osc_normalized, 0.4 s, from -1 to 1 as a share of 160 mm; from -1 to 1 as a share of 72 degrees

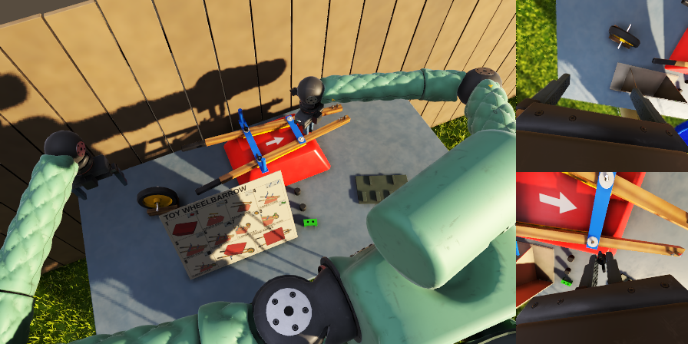R 715 -95 206, 0 0 -100, 48 -88 0, 16. L 628 602 403, 0 0 -100, 0 -100 0, 110. Base. Camera -5 283 1303, 49 -11 -87, -35 -93 -8

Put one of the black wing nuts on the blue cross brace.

[0.018, 0.100, -0.086, -0.002, 0.006, 0.050, 1.00, -0.002, -0.005, 0.003, 0.000, 0.000, 0.000, -1.00, 0.000, 0.000, 0.000]
